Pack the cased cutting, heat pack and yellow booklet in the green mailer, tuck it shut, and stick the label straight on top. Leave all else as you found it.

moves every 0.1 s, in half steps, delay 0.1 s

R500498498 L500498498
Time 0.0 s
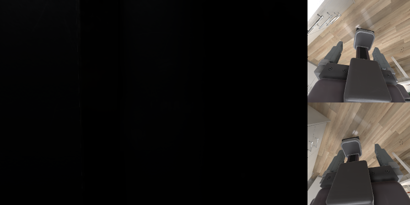C517 R532564421500600500600500506094e529459370 L434555392500600500600500505094e433444346

R500492498 L500492498
R500478498e500482500 L500480498e500482500
R498462498e500466500 L500464498e500466502
R498454498e500456500 L498454496e500456500
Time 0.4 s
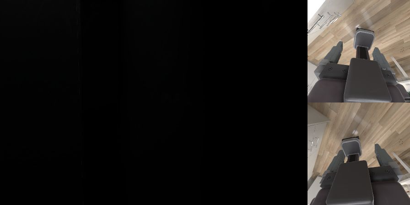C517 R532561421500600499600500505094e529457370 L434552392500600500600500505094e433442345

R500456498e500458502 L498454496e500458500
R500462498e500462504 L500462498e500460506
R500478498e500478504 L500480498e500476508
L500494498
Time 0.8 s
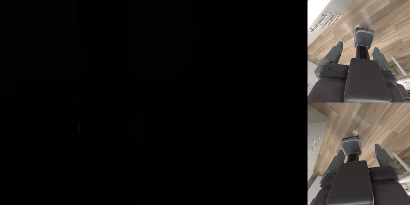C517 R532552421500600499600500505094e529448370 L434543392500600500600500505094e433433345

hold
hold
hold
hold
B501499500
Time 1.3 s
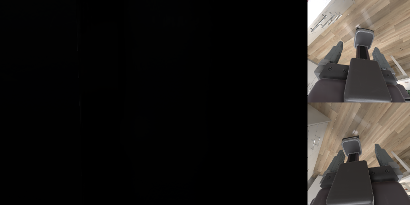C517 R532552421500600499600500505094e529447370 L434543391500600500600500505094e433432346

B504497501
B508495502
B511493503
B515490503
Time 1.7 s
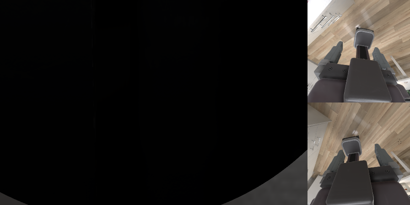C517 R532552423500600500600500506094e530448372 L435543393500600500600500505094e434432347

B519488504
B522485505
B525483506
B529481506
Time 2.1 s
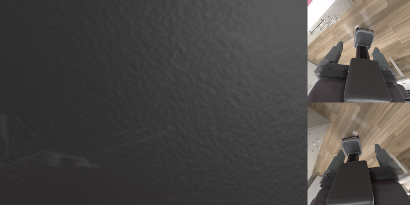C517 R536552433500600499600500507094e534448380 L439543402500600500600500506094e438432355

B532479507
B535477508
B538475509
B541473509
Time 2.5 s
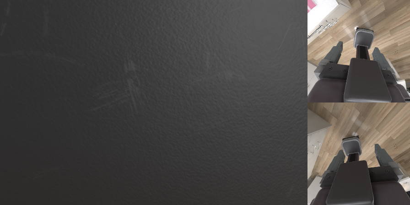C517 R541552449500600499600500509094e540448395 L445543415500600500600500508094e445432368

B544471510
B547469510
B549468511
B551467511
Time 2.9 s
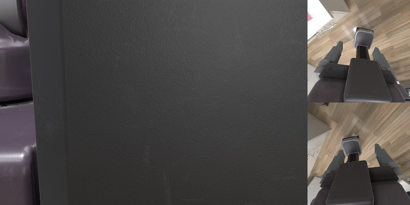C517 R548552470500600499599500512094e548448416 L453543434500600500599500511094e454432386

B553465512
B555463513
B557462513
B559462513
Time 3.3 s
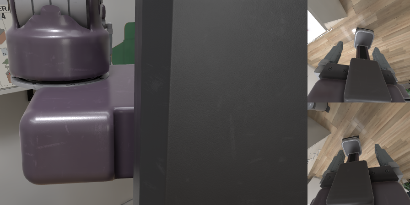C517 R556552497500600499599500516094e558448442 L462543457500600500599500515094e465432409

B561461513
B562460514
B562459514
B563459514
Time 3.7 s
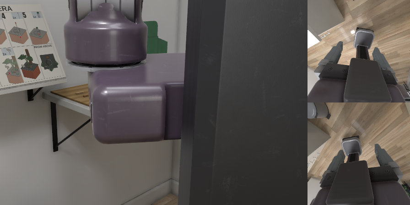C517 R564552531500600499598500520094e569448480 L472543487500600500598500520094e478432442

B564459514
B564458514
B564458515
B565458515
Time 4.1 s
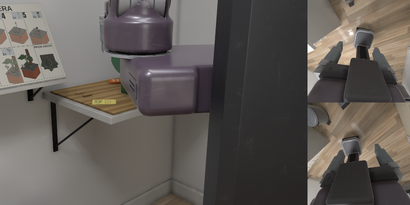C517 R569552559500600499597500524094e576447504 L480543511500600500597500523094e486432463

B565458514
B564458514
B563459514
B562460514
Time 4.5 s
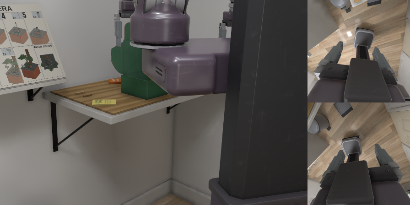C517 R575552595500600499596500529094e584447545 L487543544500600500596500528094e497432498

B561460514
B559461513
B558462513
B556463513
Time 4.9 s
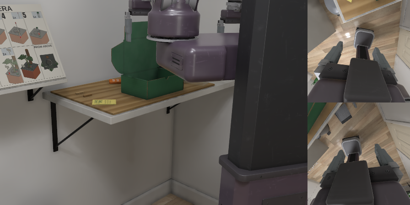C517 R578552625500600499595500533094e590447575 L493543570500600500595500532094e504432526

B554464512
B552466511
B550468511
B548469511
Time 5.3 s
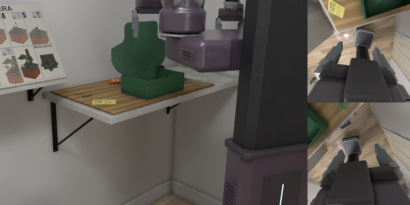C517 R580552649500600499593500535094e593447596 L496543591500600500594500535094e508432544

R498498496 B546470511
B543472510
B540474509
B537476508
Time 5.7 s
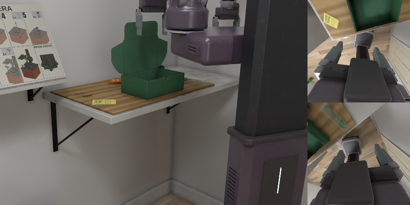C517 R581552674500600499592500539094e595447625 L499543614500600500593500538094e513432570

B534477507
B530479507
B527482506
B524485505
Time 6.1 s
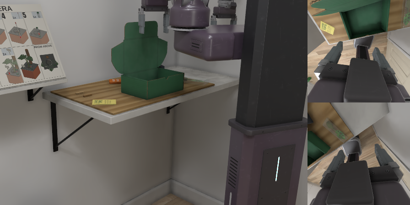C517 R581552688500600499591500540094e597447638 L500543626500600500592500540094e515432581

B520487504
B516489504
B513491503
B510493502
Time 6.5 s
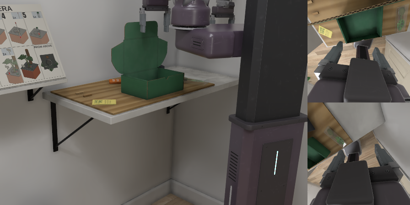C517 R581552698500600499591500542094e597447648 L501543635500600500591500541094e517432591

B506496502
hold
hold
hold
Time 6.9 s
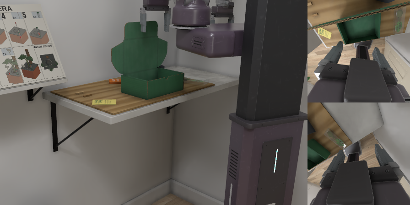C517 R581552701500600499591500542094e597447652 L501543637500600500591500541094e517432594

R490510492500496500500 L493504488500508500500
R477530487500490500495 L483510479500516500493
R457554476500480500500 L470518460500530500500
R440574465500472500493 L457524444500542500488
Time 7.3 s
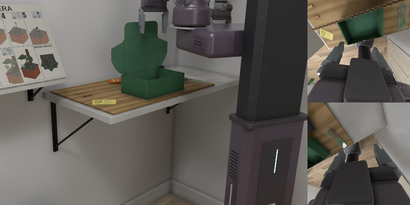C517 R577557699500600500588500547089e595449653 L499545634500600500594500533087e516432594

R430586456502468502500 L449530433500548500500
R426592452502466502493 L446532427500550500488
R426594452500464502500 L446532427500550502500
R426592454500466502500 L446532427500548502488
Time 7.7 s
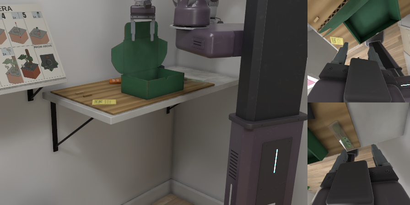C517 R562576690501600499575500566075e584459655 L487552620501600500600499498063e509433591

R432586459502468502500 L448532427500548502500
R442576461502472502500 L447532429498546502489
R459552472500480502500 L447532429498546502500
R479528485500488502500 L447532429500546502500
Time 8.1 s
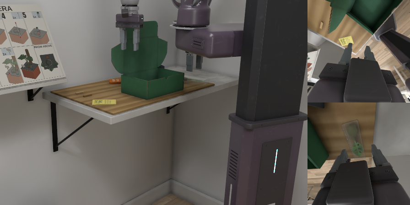C517 R549593682501600500559500581075e571473655 L476559606501600500593499464040e499436587

R492510494 L449530429500546502500
L453526436498542502500
L466520450498532502500
L480512469498520502500
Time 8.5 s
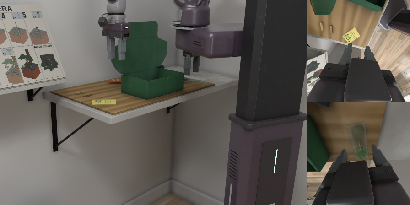C517 R547595681500600500556500583075e569477655 L465565592501600500577499437040e488441582

L491504486500510502500
L498500494
hold
hold
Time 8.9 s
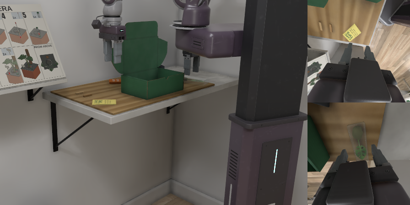C517 R547595681500600500556500583075e569477655 L463567589501600500573500432040e484443579

hold
hold
L504496500
R504496500
hold
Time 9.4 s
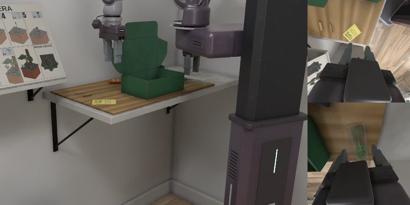C517 R547595681500600500556500583075e569477655 L463567589500600500573500432040e485443579

L504498498
hold
hold
R502504500500500500497
R502512500502500500497
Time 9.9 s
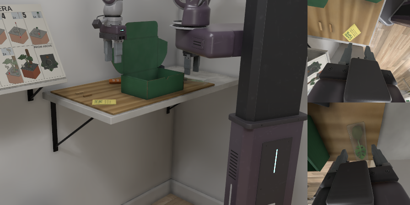C517 R547595681500600500556500583073e569476655 L463567589500600500573500432040e485442579

R504524502502500500497
R504534502
R504538502500500500497
R502538502
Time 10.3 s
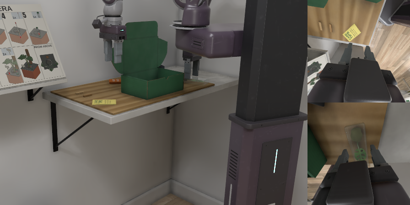C517 R547601681500600500556500583066e568481656 L463566589500600500573500432040e485442579

R502530500500500500496
R502518498
R502506500502500500497
hold
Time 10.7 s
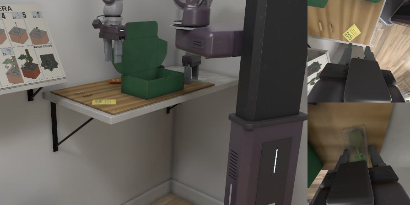C517 R547607682500600500556500583059e567487657 L463566589500600500573500432040e485442579

R502500500500500500497
hold
R504500500500500500497
hold
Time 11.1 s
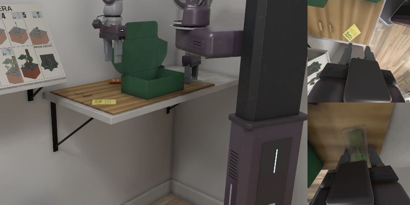C517 R547607682500600500556500583054e567487657 L463567589500600500573500432040e485442579

R502500498502502500497
hold
R504502498500500500497
hold
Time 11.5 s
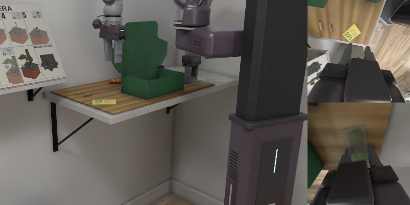C517 R547607682500600501556499583052e567487657 L463567589500600500573500432040e485442579

R504502498500500500497
R504500498500500500497
R502492498500500500497
R500480494500498500497
R491454484500492500497
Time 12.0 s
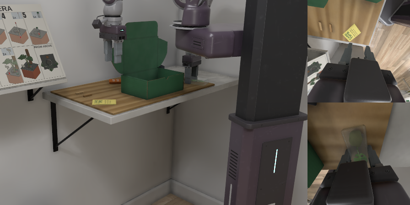C517 R547606681500600500556500583052e567486657 L463567589500600500573500432040e485442579

R480434469500484500497
R466420452500466500497
R455416436500450500497
R448420425500438498497
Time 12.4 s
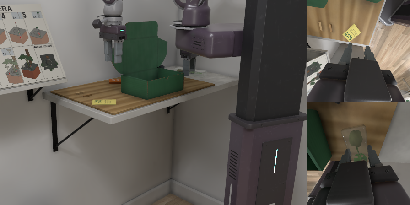C517 R542594676500600501545500589052e566475651 L463566589500600500573500432040e485442579

R442432421498430498497
R432452420498426500497
R422474422498424500497
R412494423498424500497
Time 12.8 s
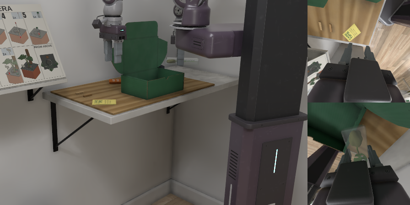C517 R527580658500600501490499600052e559464635 L463566589500600500573500432040e485442579

R406506427498426500500
R405512431500430502500
R413516436500436502500
R436512451498452502500
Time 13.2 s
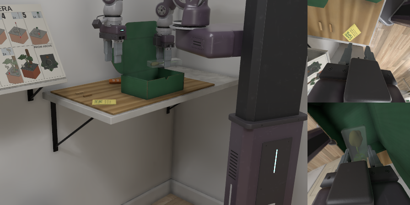C517 R509581645501600501446500584052e551470627 L463567589500600500573500432040e485442579

R461508470498470502500
R483504485500486502500
hold
hold
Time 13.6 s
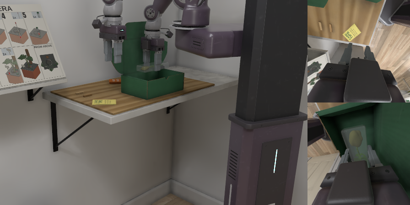C517 R500583638501600500427500569052e546476623 L463567589500600500573500432040e485442580

hold
R502506500
R502520500
R502540502
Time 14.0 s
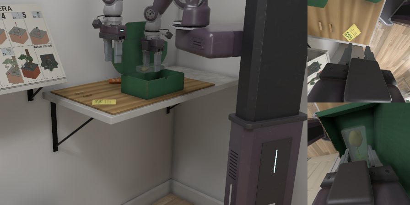C517 R499584638500600501427500568052e546476623 L463566589500600500573500432040e485442579

R504556502498500502500
R502564500
R502566498
R502556498
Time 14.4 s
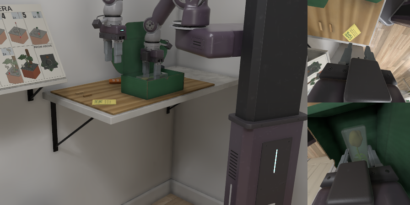C517 R499597638500600499427501568052e543485624 L463566589500600500573500432040e485442579

R502542500
R502524500
R504512500502500500514
hold
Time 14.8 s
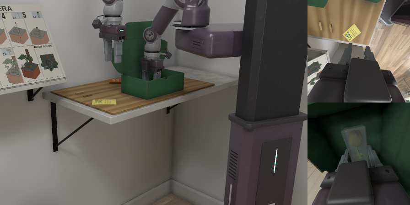C517 R499605638500600500427500568052e542493625 L463567589500600500573500432040e485442579

hold
R502498498
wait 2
R502484498 L495500514500504500500
R504468500 L484504531500508500503
